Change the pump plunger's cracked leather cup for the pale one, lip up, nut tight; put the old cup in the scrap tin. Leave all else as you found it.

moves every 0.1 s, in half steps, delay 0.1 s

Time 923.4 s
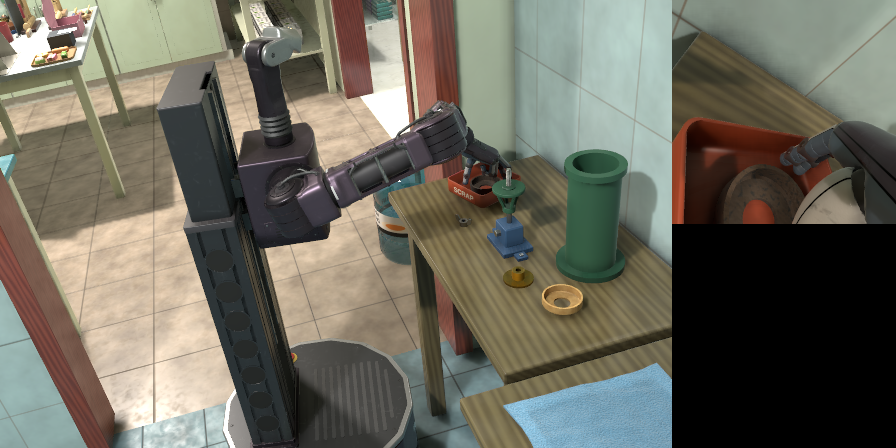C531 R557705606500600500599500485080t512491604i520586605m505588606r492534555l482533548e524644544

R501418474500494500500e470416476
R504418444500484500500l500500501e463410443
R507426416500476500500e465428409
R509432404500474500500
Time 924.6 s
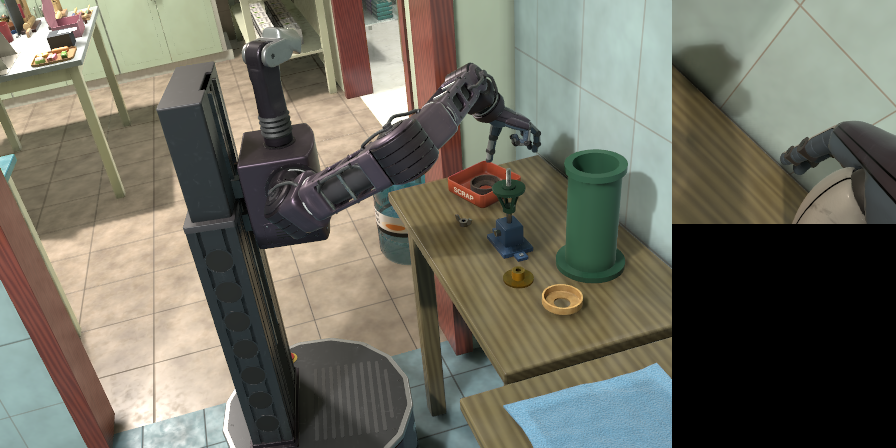C531 R562664558500600500596500528080t512491604i520586605m505588605r492534555l482533550e505624496

R509440404498474500500
R511440404498472500500
R512444400498474500500e471510466
R510454396498476500500e470500474
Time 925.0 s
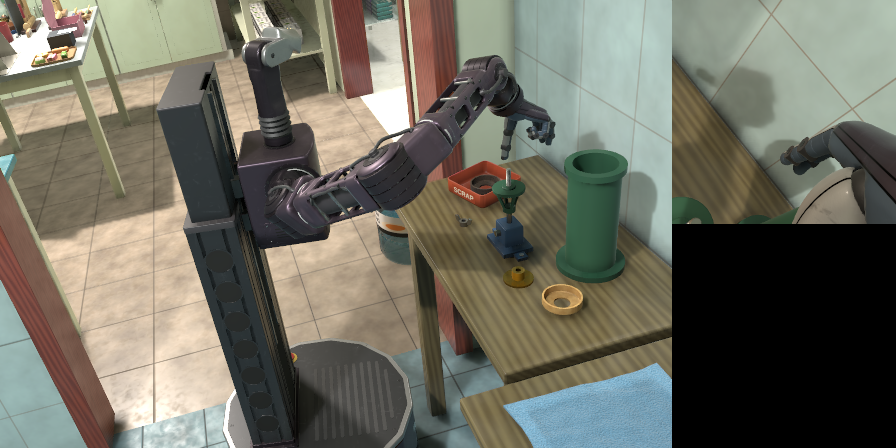C531 R565652539500600500589500545080t512491604i520586605m505588605r492534555l482533550e498628484

R509464392498484500500e469492478
R512476388e473492483
R512488386e479500482
R512502386e489520480
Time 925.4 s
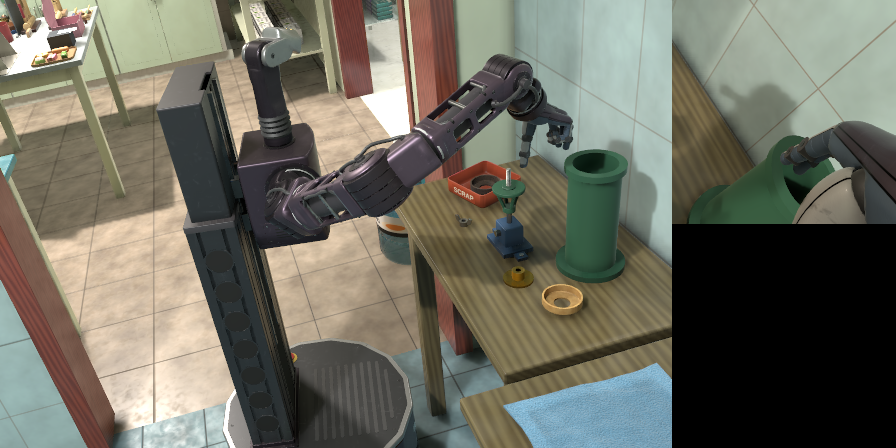C531 R567646516500600500585500553080t512491604i520586605m505588605r492534555l482533550e493628480

R510528398e494534475
R508562418e491544470
R506588446e488548465
R503604474e484552465
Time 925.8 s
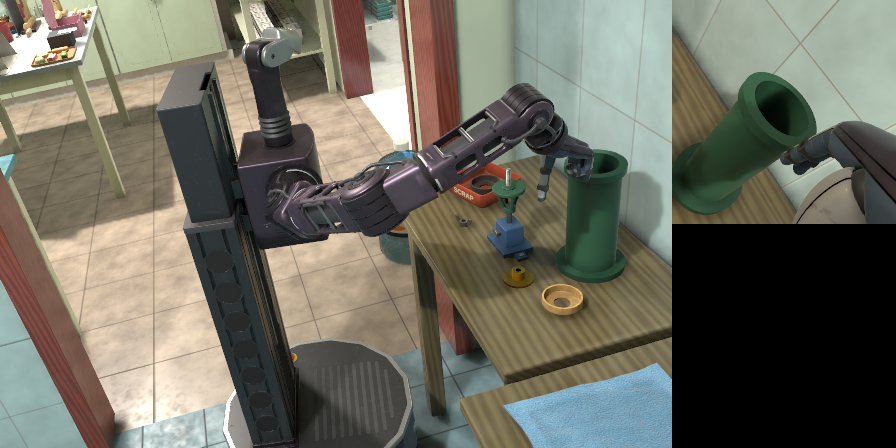C531 R570654497500600500585500553080t512491604i520586605m505588605r492534555l482533550e491633475

R499610494e483550469
R498610502e486544475
R500600502
R500588502
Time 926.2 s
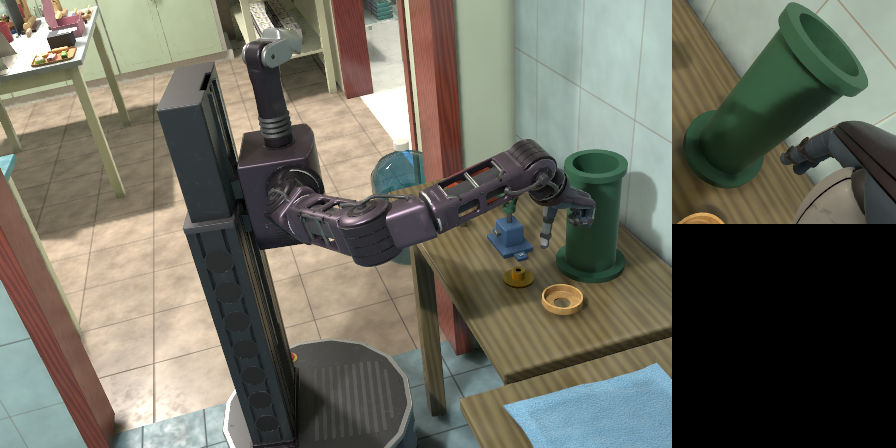C531 R570676495500600500585500553080t512491604i520586605m505588605r492534555l482533550e488643469

R498574502
R498562502
R498546502
R500532502500498500500
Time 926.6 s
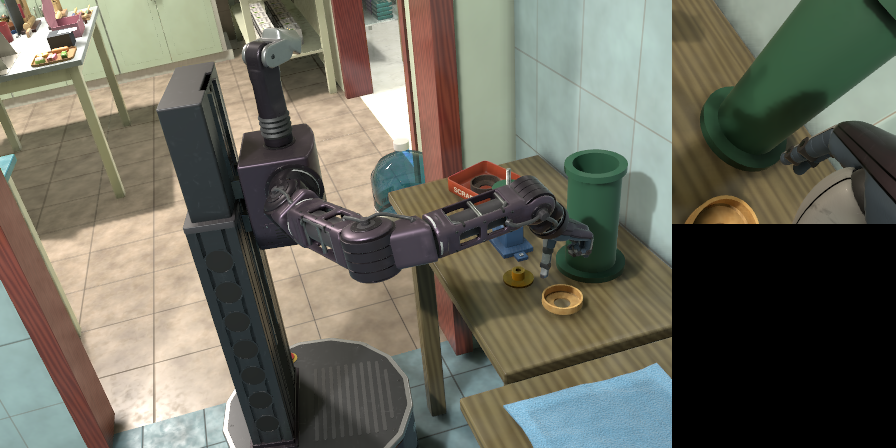C531 R570690495500600500585500553080t512491604i520586605m505588605r492534555l482533550e487649466

R500520502
hold
R498502502
hold
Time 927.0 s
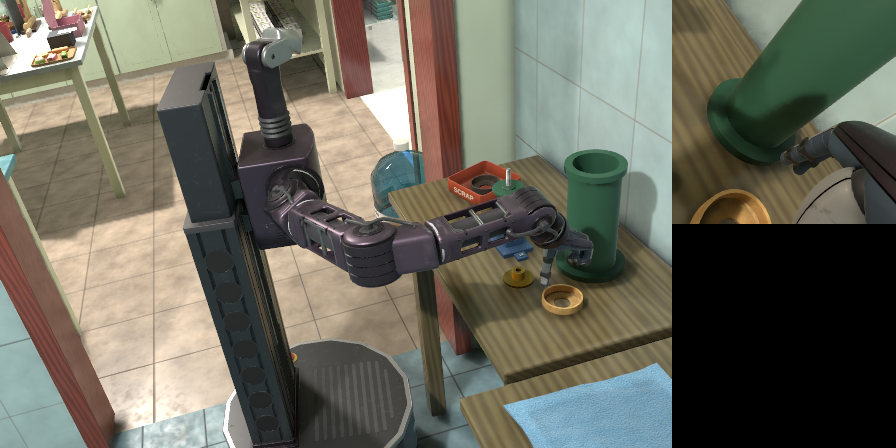C531 R570694495500600500584500554080t512491604i520586605m505588605r492534555l482533550e487651466

hold
R498512500t500498500i500503499m500501500
R498526498
R496542497
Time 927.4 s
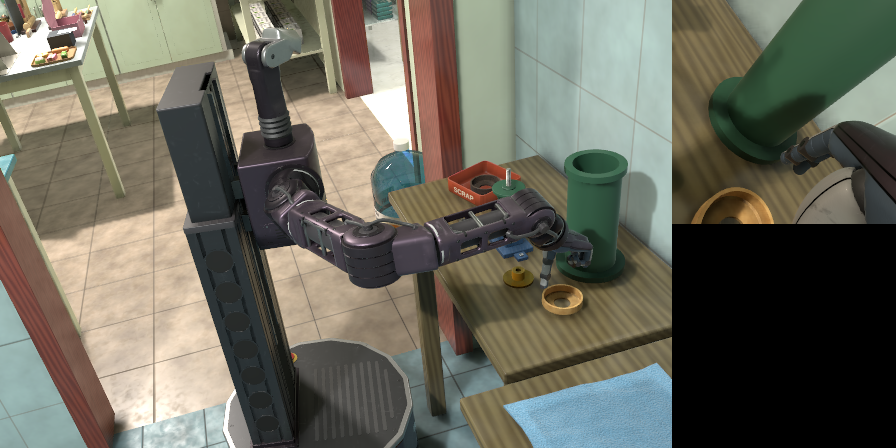C531 R570696495500600500584500554080t512490603i520588605m505589606r492534555l482533550e487651466

R496550497m500501500e495514495
R496548499e498508498
R498540500e498512498
R500528502e502508500
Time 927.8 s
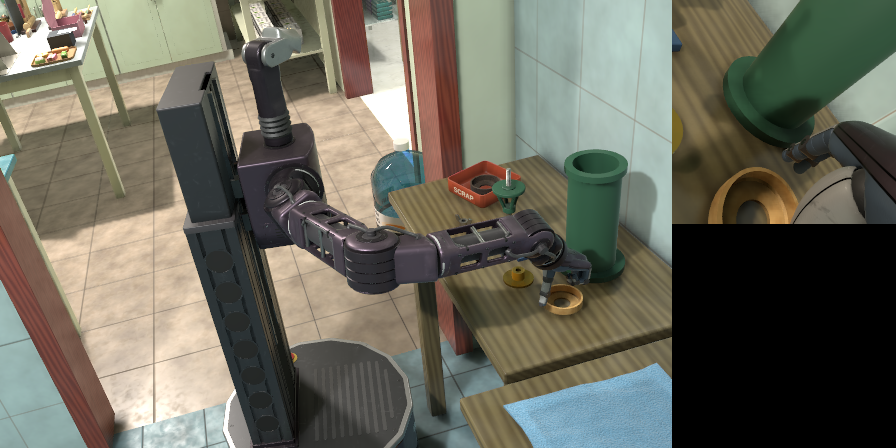C531 R569705494500600500584500554080t512489603i520589604m505590606r492534555l482533550e487654465

R500520502e504508501
R500510502
hold
hold
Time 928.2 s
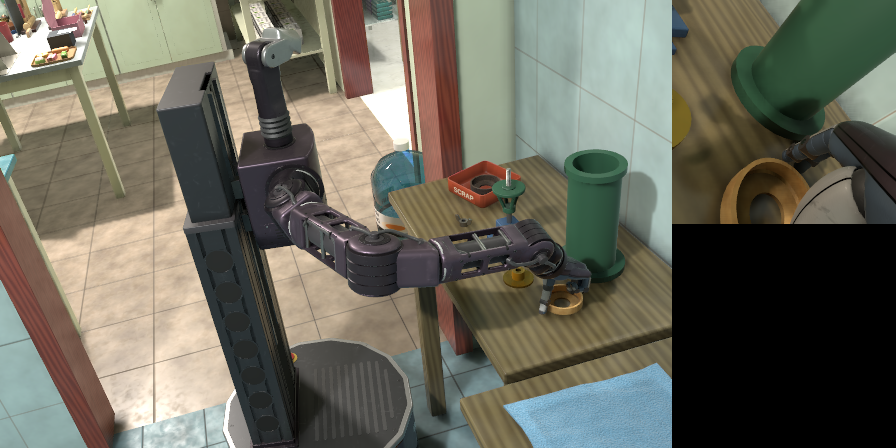C531 R570709494500600500584500554080t512489603i520589604m505590606r492534555l482533550e487656465

hold
Rt500507501i500495501m500495499
hold
Rt500506501i500494501m500495500
Ri500495500m500494500
Ri500495500m500494501
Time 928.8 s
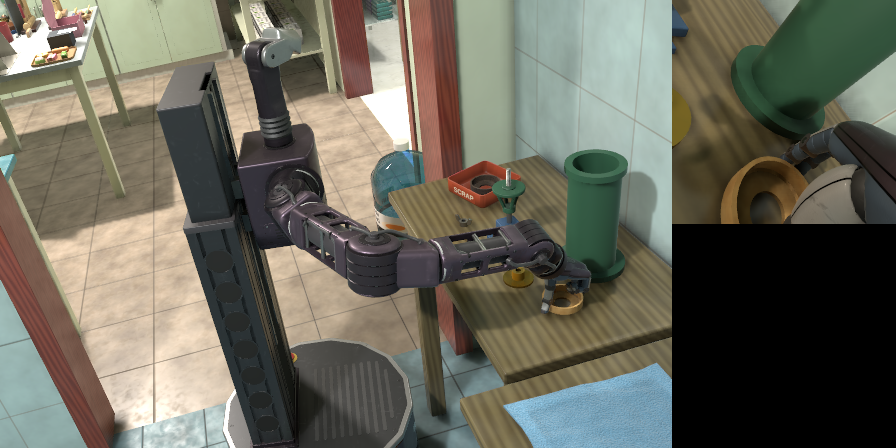C531 R570709494500600500584500554077t512495604i520584605m505585605r492534555l482533550e487656465

Rt500497500i500498500m500495500
Rt500496500i500502500m500495500
Rt500502501i500498500m500499500
Rt500507502i499495501m500497500r500500498l501500499
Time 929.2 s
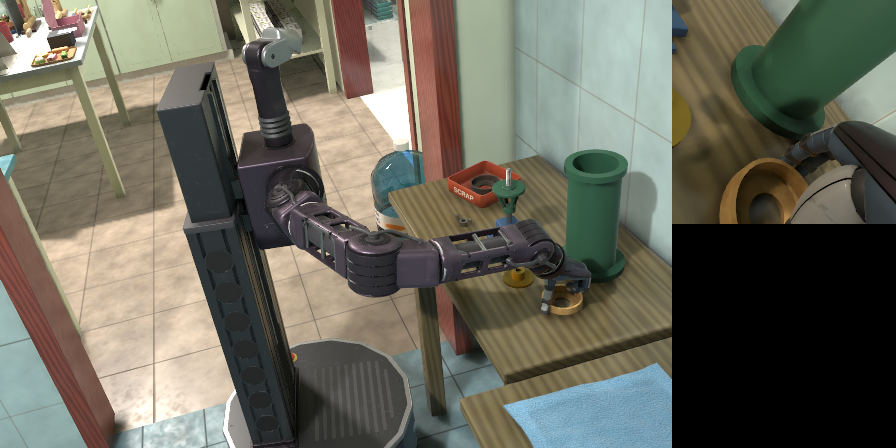C531 R570709494500600500584500554074t513493604i520581605m505579605r492534555l482533550e487656465

Rt500513503i499491501m500495500l501500498
Rm500494500r500500497
Ri500494500m500494500l500500498
Rr500500498l500500498
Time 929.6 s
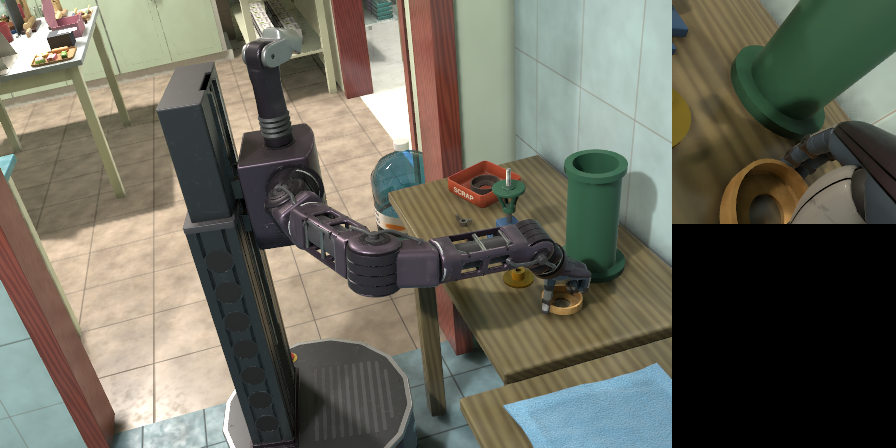C531 R570709494500600500584500554068t513497605i520578606m505578605r492534553l483533548e487656465

Rr500500498
Rr500500498l500500498
R498496502
R500484502r500500498l500501498
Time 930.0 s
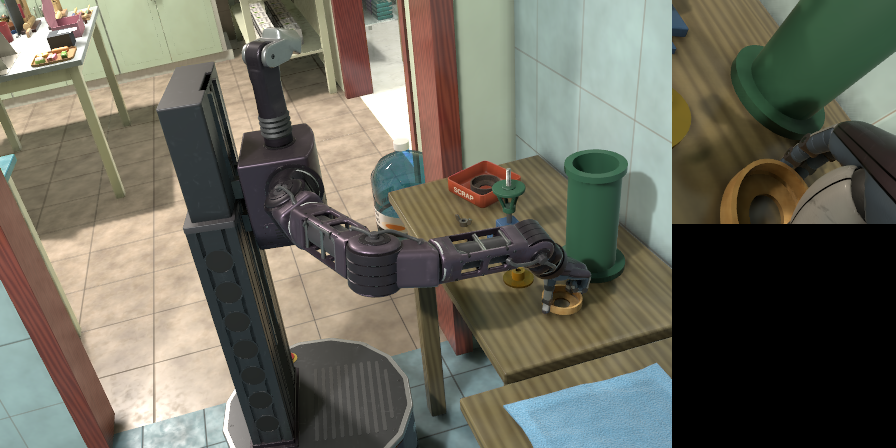C531 R570709494500600500584500554066t513498606i520577606m505577605r492534551l482533546e487656465

R500464502
R500436502500502500500
R498412502500504500500r499501498l500501499
R498394502500506500500e495462505
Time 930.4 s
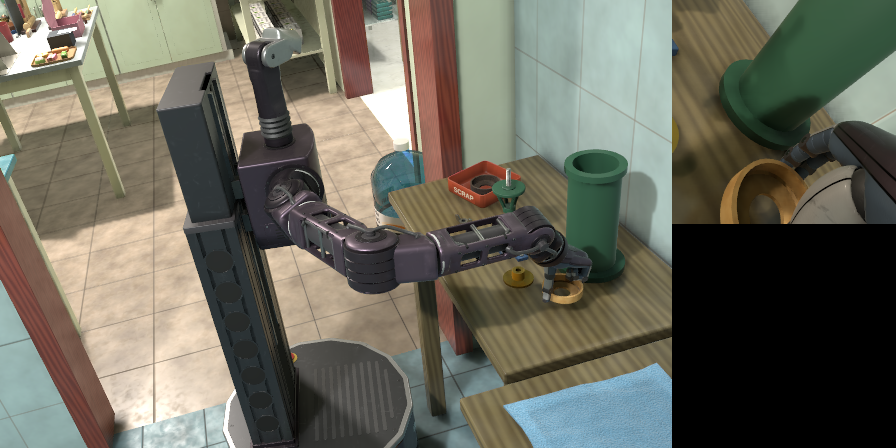C531 R570700494500600500585500553066t513498606i520577606m505577605r492534549l482534544e487654465

R498382502500508500500
R500376502500508500500
R500376502500508500500
R499378504500508500500r500501499l500500499e508450522
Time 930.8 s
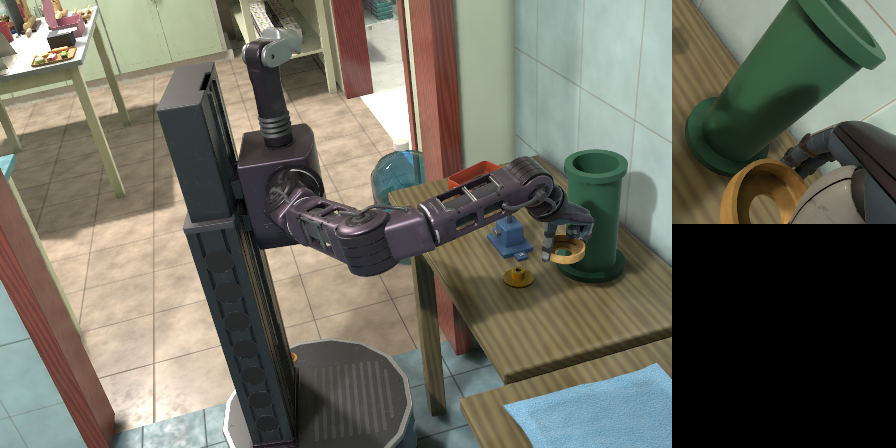C531 R570677494500600500587500549066t513498606i520577606m505577605r491534548l482535543e486646467

R497376506500508500500e512446526
R495380515498508500500e511444532
R492392533498510500500e508438536
R486420567500510500500e498440532
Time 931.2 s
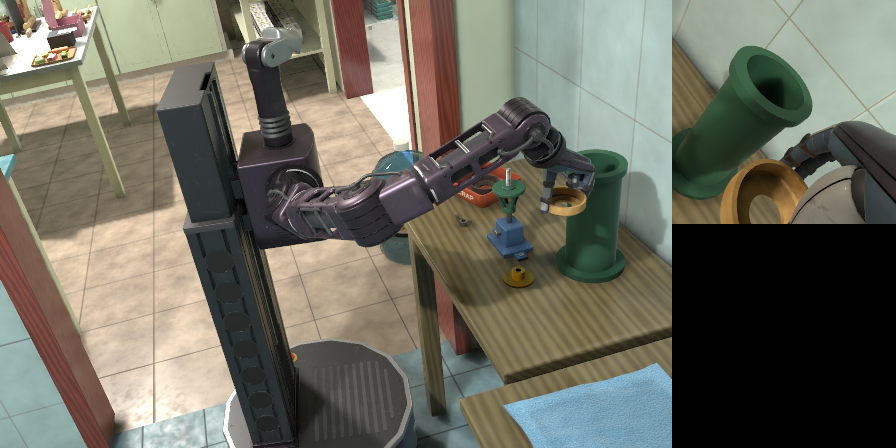C531 R569653495500600500590500544066t513498606i520577606m505577605r491535547l482535542e488636472

R479456596500510500500e494454523
R474490613500508500500e495468517
R473510619500508500500e499474516
R475526617500508500500e503478519
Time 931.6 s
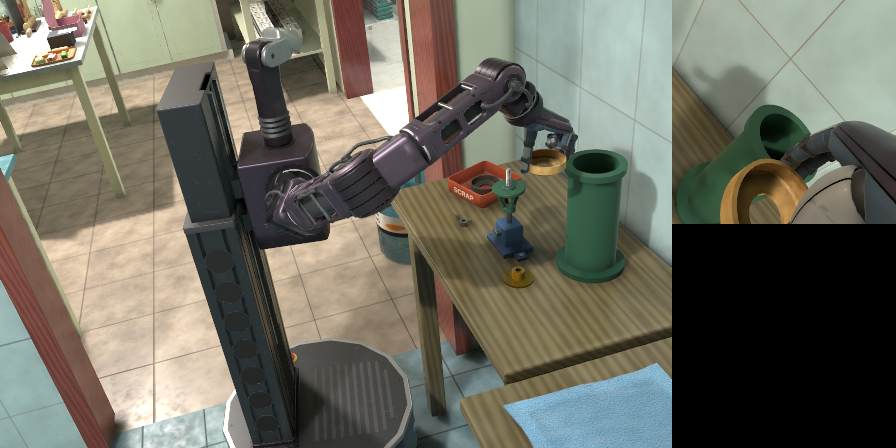C531 R565646514500600499593500538066t513498606i520577606m505577605r491535547l482535542e488626477

R476534614500508500500e513484521
R478538604502508500500
R479538594502506500500
R482542580502504500500
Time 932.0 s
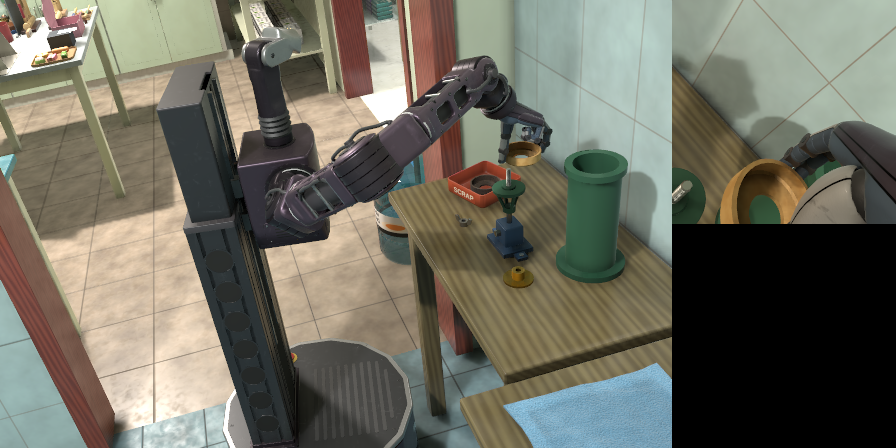C531 R560652535500600499595500532066t513498606i520577606m505577605r491535547l482535542e490622482

R485546564500504500500
R489552539
R495554517e506508499
R497550504e503510494
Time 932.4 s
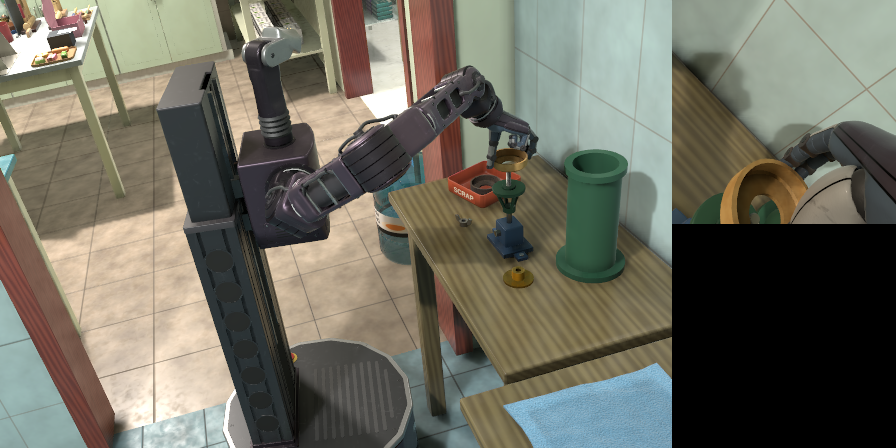C531 R558662546500600499595500530066t513498606i520577606m505577605r491535547l482535542e493620486

R498542500
R500532502
R500522502
hold
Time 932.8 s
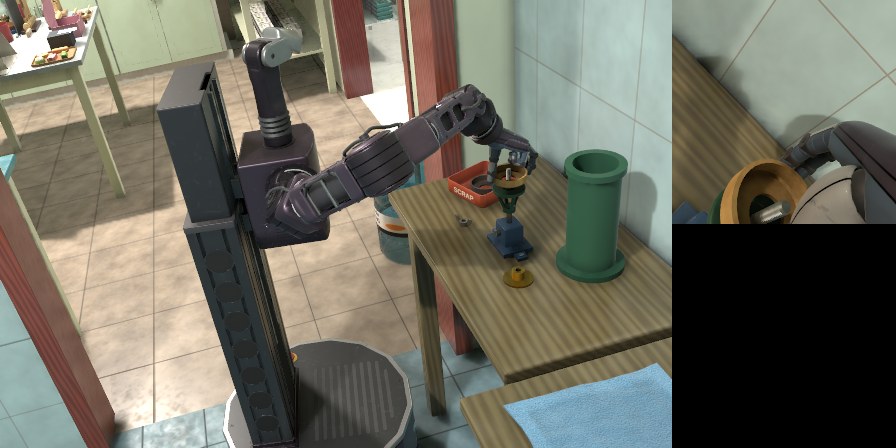C531 R558670546500600500595500530066t513498606i520577606m505577605r491535547l482535542e494622485

hold
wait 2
R500500502
R500502502
R500506502t500507501r500501500
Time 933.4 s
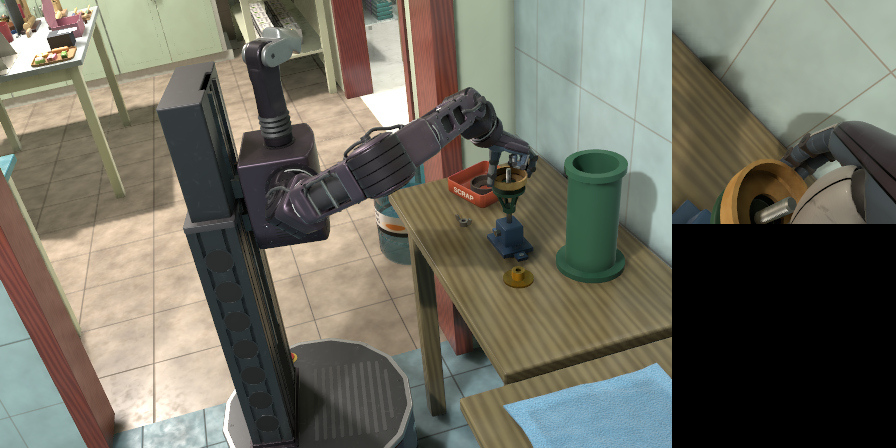C531 R558671546500600500595500530066t513498606i520577606m505577605r491535547l482535542e495623485

R500508502
R498508502
R498510502t500508501i500494500m500494499
R498510502
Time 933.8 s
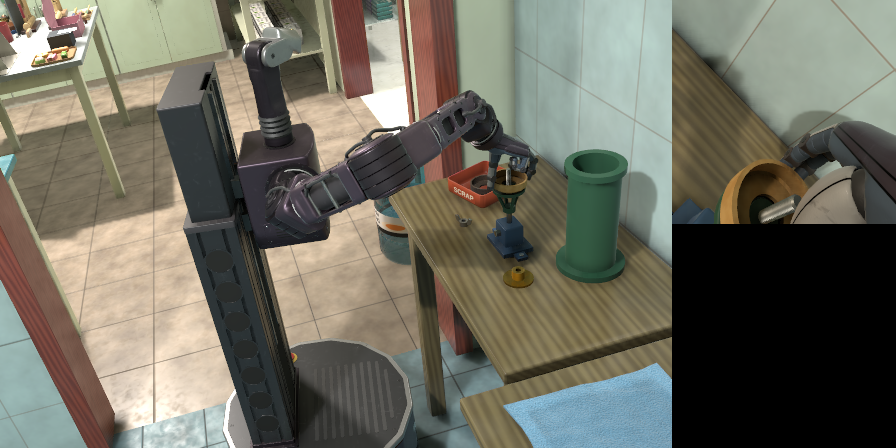C531 R558673546500600500595500530066t513498606i520577606m505577606r492536547l482535542e495624485

R500510502
hold
hold
R500500502
hold
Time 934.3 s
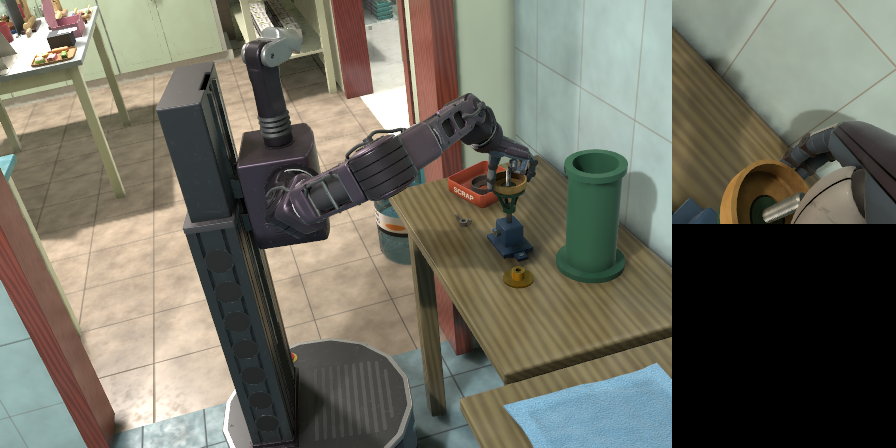C531 R558674546501600500595499530065t513497605i520575605m505575605r492536547l482535542e495624485

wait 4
R498500500t500506501i500497500m500497500
R498498500t500501500i500499500m500499500
Rt500498500i500502500m500502500
Rt500496499i500503500m500503500
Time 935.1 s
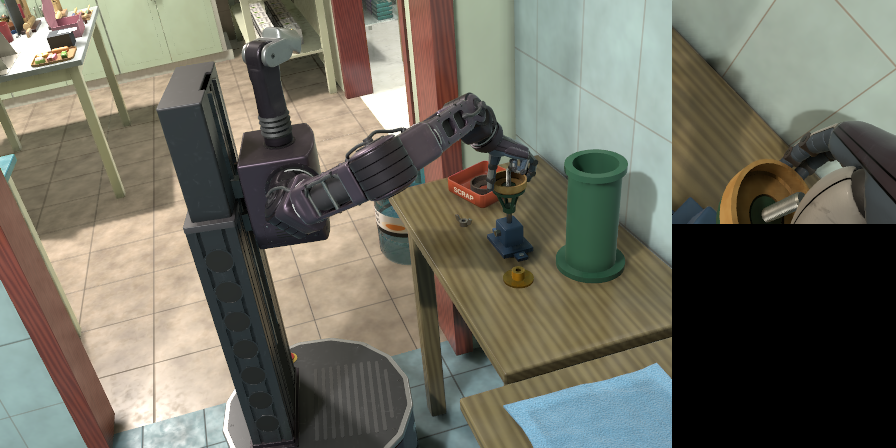C531 R558674546500600500595500530066t513497605i520576605m505576605r492536547l482535542e495624485

Rt500495499i500509500m500511500r500499501l500500501
Rt500495498i500510499m500514500l501498502
Rt500496499m500510500r500498505l500499503
Ri500504499m500504500r500499504l501498504
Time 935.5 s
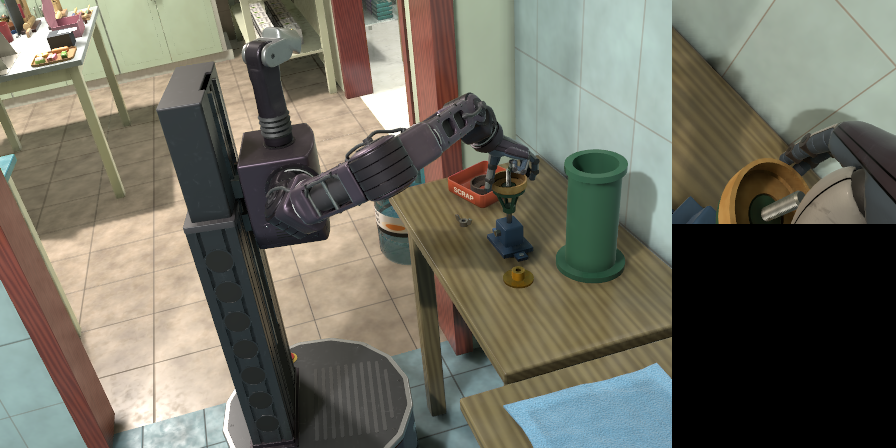C531 R558674546500600499595500530080t513491604i520586605m505588605r492535548l482534544e495624485

Rl500499505
Rr500501503
Rr500501503
R500494502
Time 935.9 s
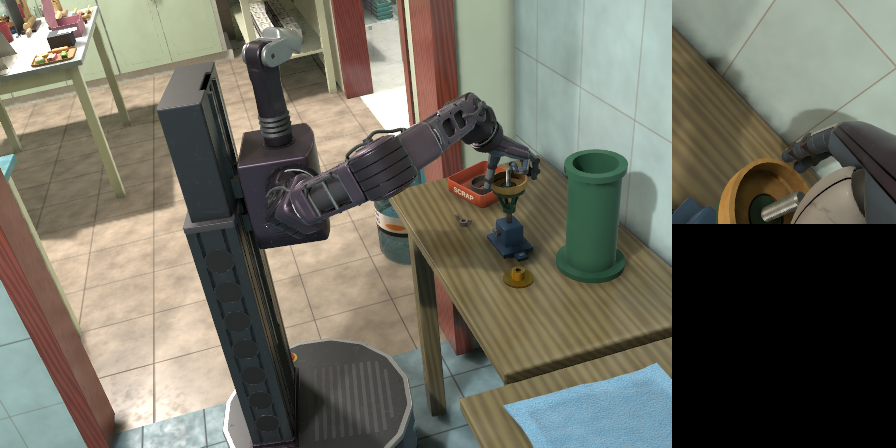C531 R558674546500600500595500530080t513490603i520589604m505590605r492535553l482532549e495624485

R500482502r500500502l501500501
R498462502
R498438500r500499501
R497434481500504500500
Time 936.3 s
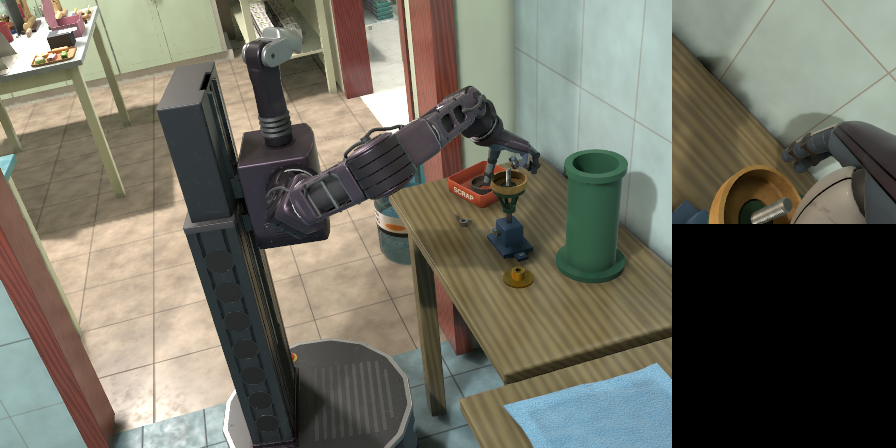C531 R558669546500600499595500530080t513490603i520589604m505590605r492535555l482532550e495623485

R493464446500512500500
R490508421500518500500e462520453
R490552419500520500500e466534449
R490578429500518500500e480556450
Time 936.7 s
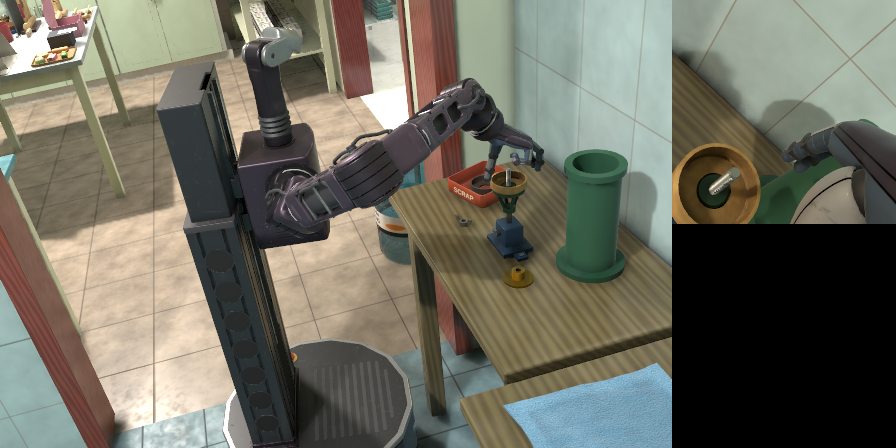C531 R557665535500600500598500522080t513490603i520589604m505590605r492534555l482532550e490624480

R492586440500518500500e486564453
R493580446500516500500e487562459
R494570452500514502500e488558465
R495560460500512502500
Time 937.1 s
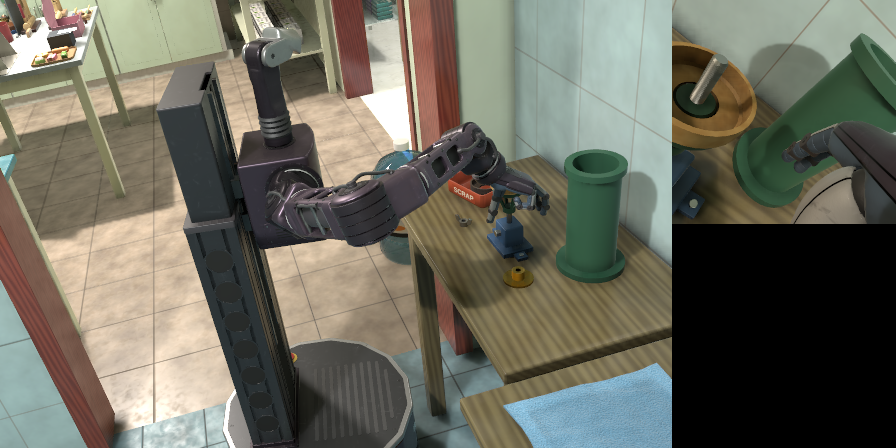C531 R555681522500600500599500510080t513490603i520589604m505590605r492534555l482532550e486635471

R495550471498510500500
R497542481498506500500
R497532491
R498522498500502500500
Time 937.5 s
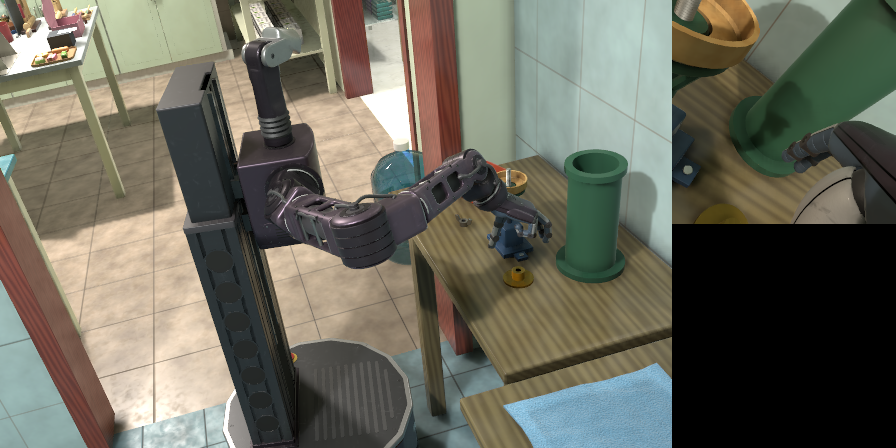C531 R555691517500600500600500504080t513490603i520589604m505590605r492534555l482532550e484642467

hold
R500502502
hold
hold
R500514502t500509501i499487501m500490500
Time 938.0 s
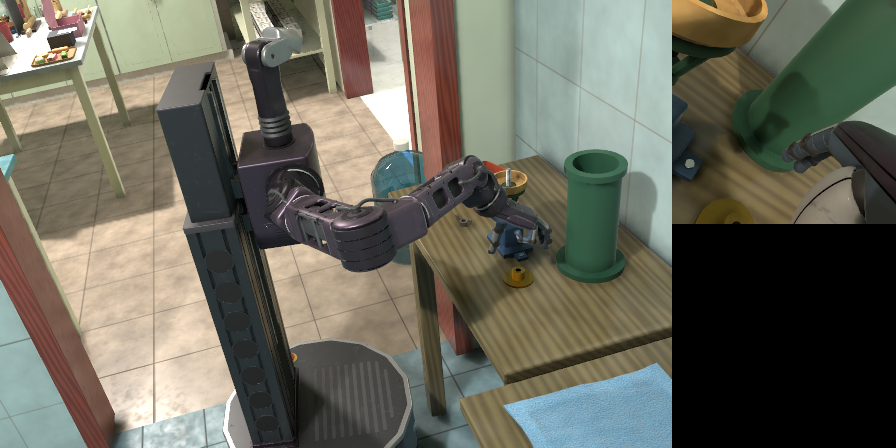C531 R555693516500600500600500504080t513490603i520589604m505590605r492534555l482532550e484644466

R498528502t500511501i499485501m500488500e503524494
R498544502t500513501i500486501m500488500
R498550502t500511500i500488500m500488500
R500548502t500512500i500489500m500488500
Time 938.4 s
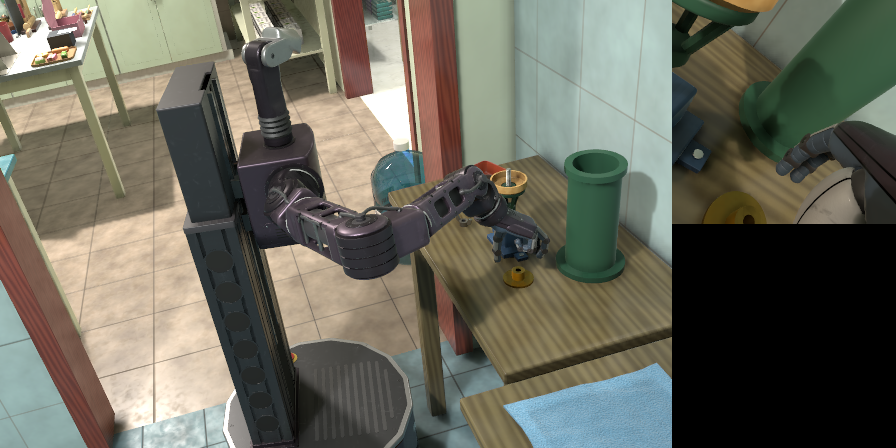C531 R555699516500600500600500504061t513502605i520574606m505578605r492534555l482532550e485647466

R500540502t500512500i500496500m500488500
R500530502t500504500i500496500m500495500
R498522502t500503500m500496500
R498512502t500500499i500498500m500499500
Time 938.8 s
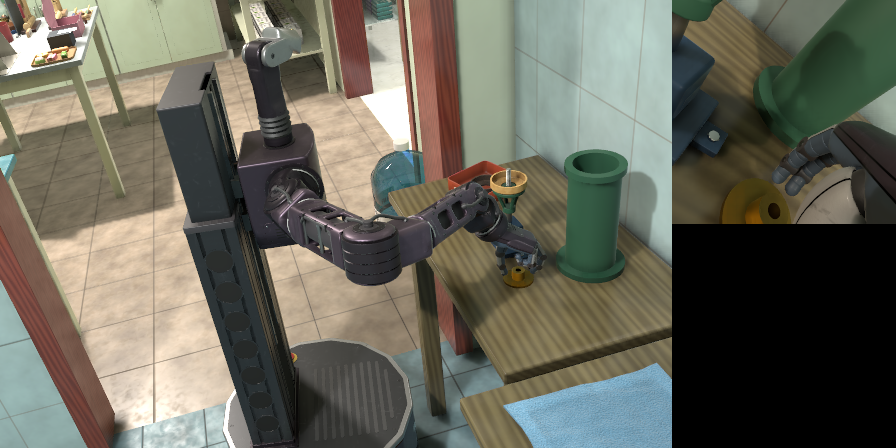C531 R555707516500600500600500504040t513513605i520565606m505566605r492534555l482532550e486650466

Rt500506499i500497499m500496499r500500499l500501499
Rt500502500i500498500m500499500r500499500l500501500
Rt500506500i500496500m500497500r500500499l500500499
Rt500499500i500501500m500501500r500500501l500500501
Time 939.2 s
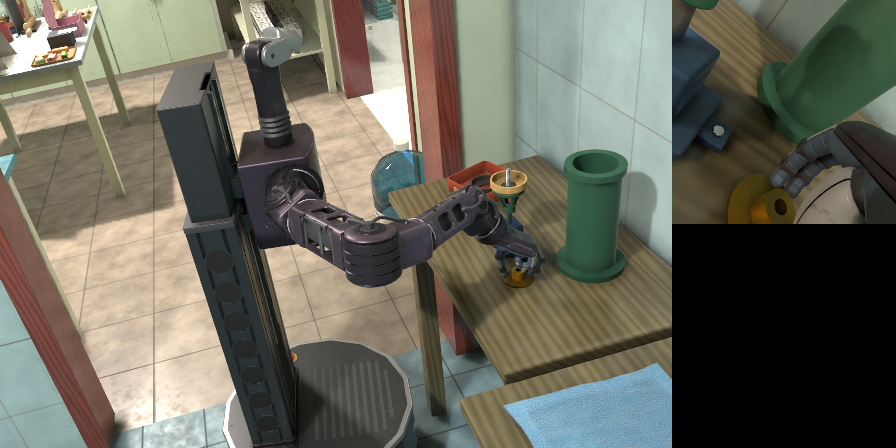C531 R555708516500600500600500504034t513516604i520562605m505563605r492534555l482533549e487651466

Rt500504500i500495500m500495500
Rt500504500i500495500
Rt500504500i500495500
Rt500504500i500495500m500495500
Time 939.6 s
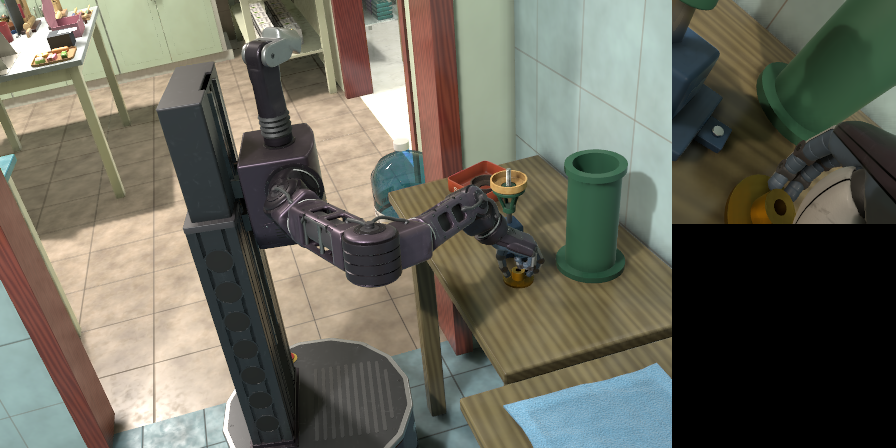C531 R555708516500600500600500504026t513520604i520558605m505559605r492534556l482533550e486651466

Rt499503500i500495500m500495500
Rt499503500i500495500
Rt500499500i500500499m500495500
Ri500501500m500495500
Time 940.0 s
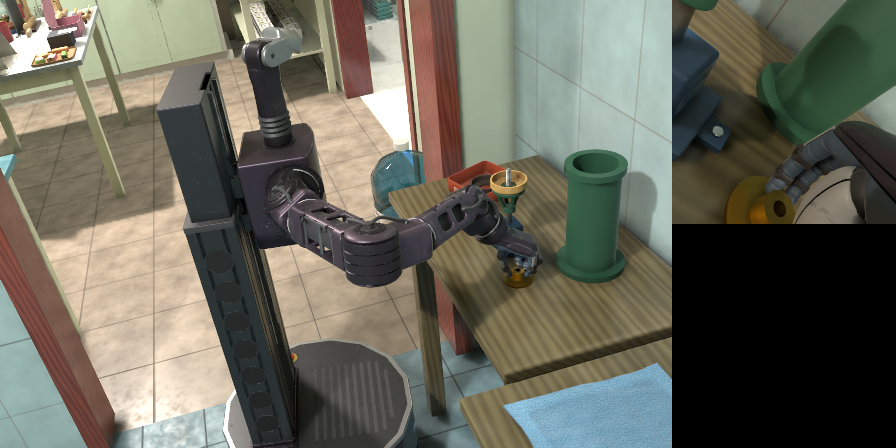C531 R555708516500600500600500504020t512522605i520554606m505554605r492534556l482533550e486651466

Rt500504499i500497499m500499499
Rt501512497i499493499m500498498r500500498l500500498
hold
Rt501512498m500496499r500500497l501500498
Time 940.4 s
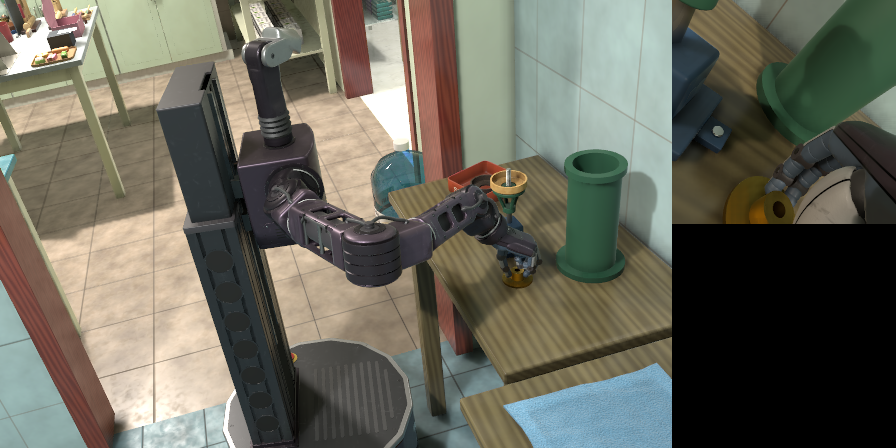C531 R555708516500600500600500504018t512522604i520553605m505553605r492534555l482533549e486651466

Rt501513497i499493498m500495498l501500498
Rt501514496i499491497m500494498r500500498
Rr500500498l500500498
Rr500500498l500500498
Rt502514496r500500498
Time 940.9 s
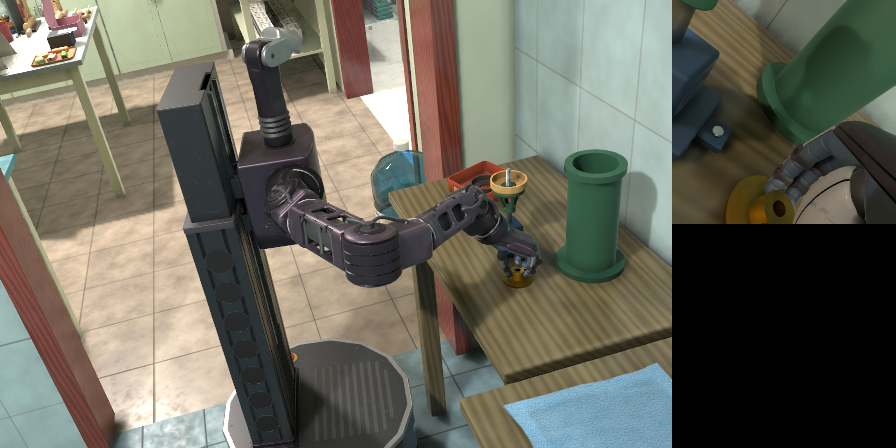C531 R555708516500600500600500504017t512523604i520553605m505553605r492534552l483533547e486651466

R500496502
R500484502r500500498l500500498
R500468502
R499442506500498500500
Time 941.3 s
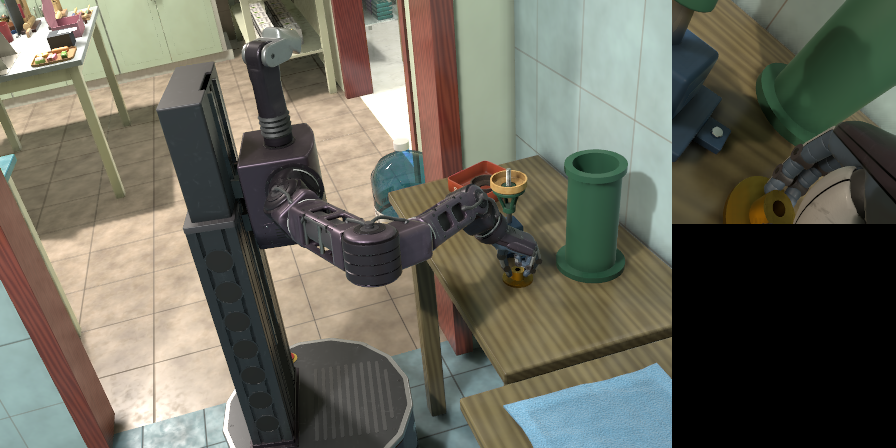C531 R555707516500600500600500504017t512523604i520553605m505553605r492534550l482533545e486651466

R500420510500494500500t502515495r500501499l500501499
R501400516500490500500t503517495i498490497m500493497e494458509
R502390521500488500500t503519494m500492497
R502384525500488500500t503520493i498488496r499501499l500501499
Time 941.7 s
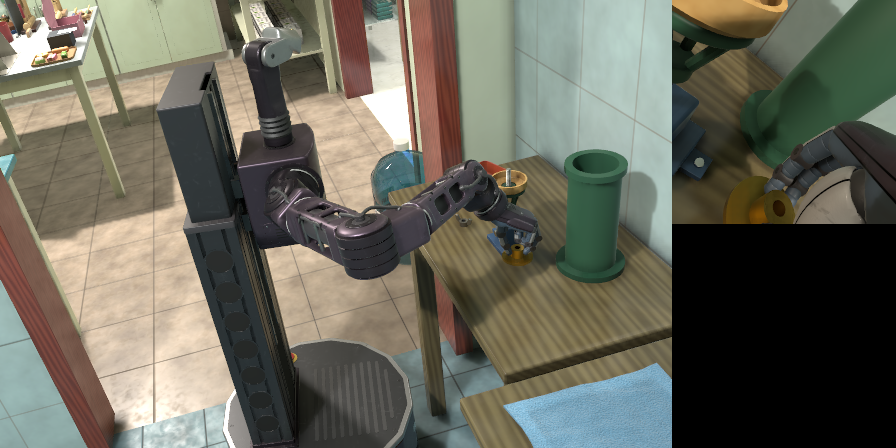C531 R555693518500600500600500507016t512524604i520553605m505553605r492534548l482534543e485646466

R501384527500486500500
R501388527500486500500
R503396531500488500500e508452526
R504414545500488500500e514448535
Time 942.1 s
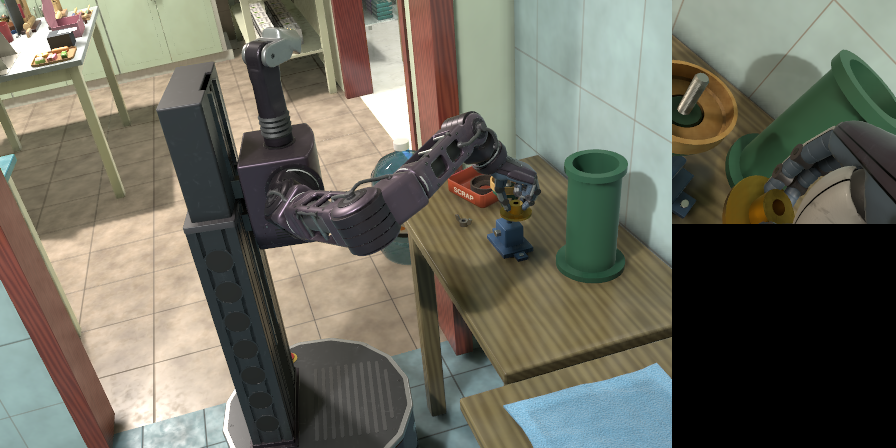C531 R555670522500600500599500516016t513524604i521553606m506553605r491535547l482535543e486637470

R505434562498488500500e519448542
R506462570500488500500e521452544
R508482570500490500500e521462542
R507496564500492500500
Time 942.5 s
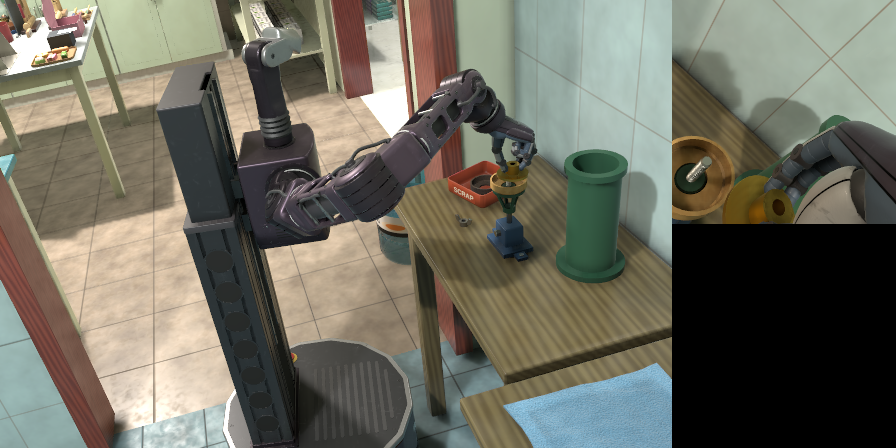C531 R556656533499600500597501525016t513524604i521553606m506553605r491535547l482535543e490626478

R504504558500494500500
R503512543
R501520529500496498500
R500522514
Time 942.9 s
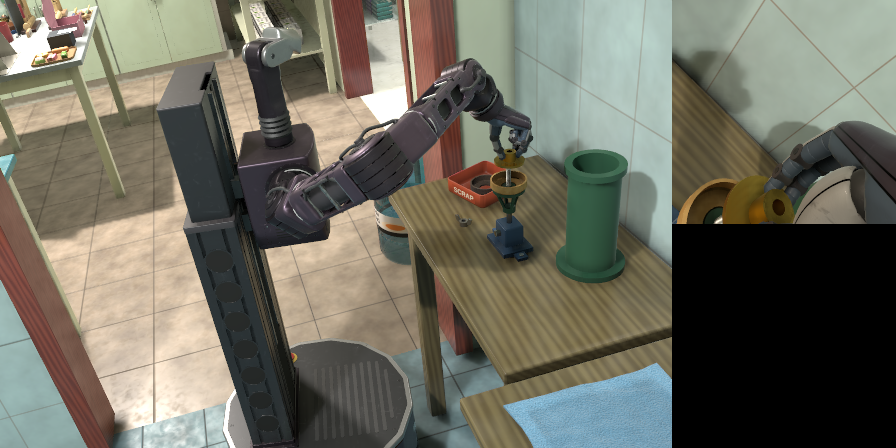C531 R558657544499600500596501529016t513524604i521553606m506553605r491535547l482535543e494623485

R499520506
hold
hold
hold
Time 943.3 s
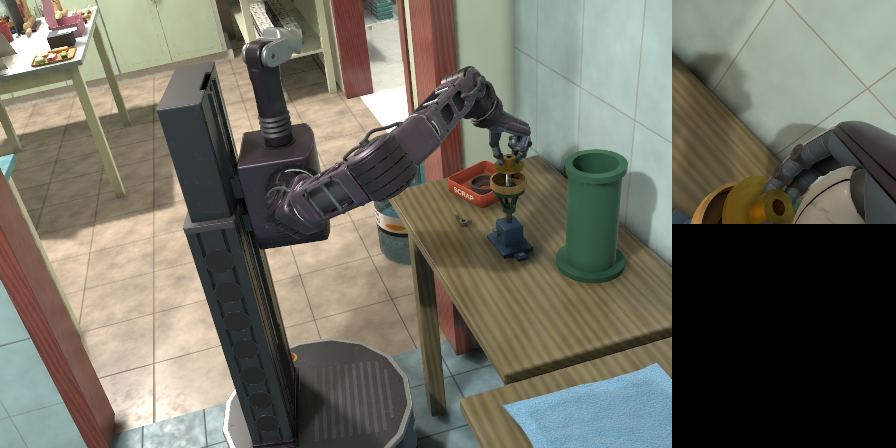C531 R558661546500600500595500530016t513524604i521553606m506553605r491535547l482535543e495624485

hold
R498500502
hold
R498504502
R500508502
R500512502
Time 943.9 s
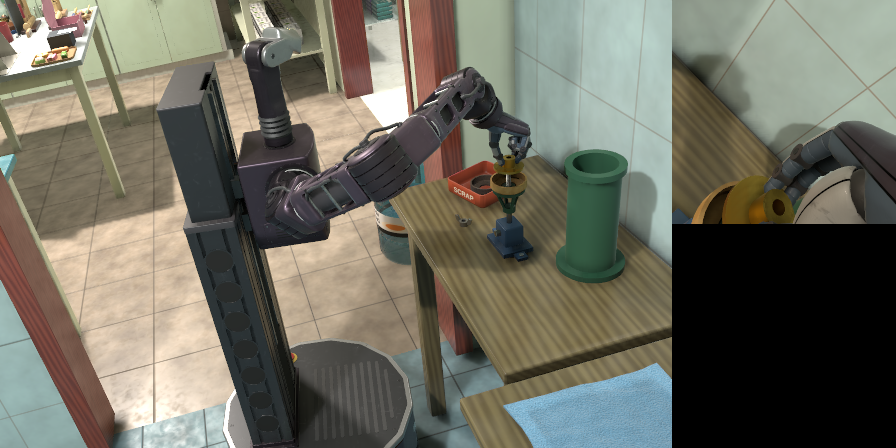C531 R558661546500600500595500530016t513524604i521553606m506553605r491535547l482535543e495624485

R498512502
R498512502
R500510502
R500510502t503519494i497487495m499492496r500501499
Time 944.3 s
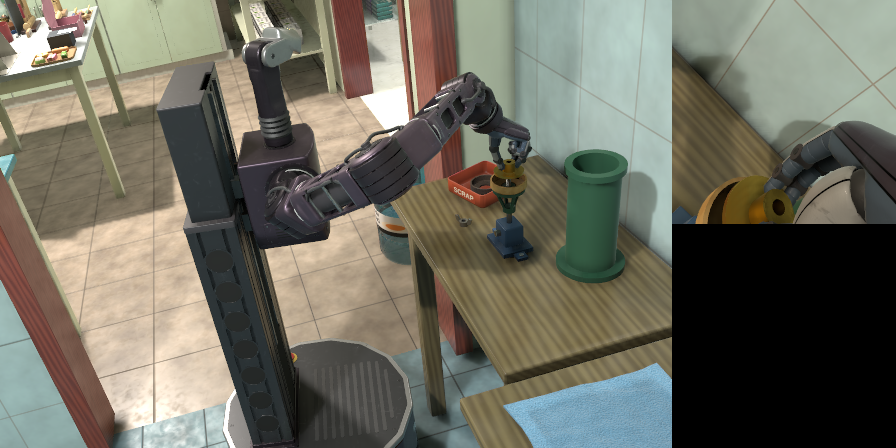C531 R558664546500600500595500530016t513524604i521553606m506553605r491535547l482535543e495625484

R500510502
R500512502
R498512502
R498512502
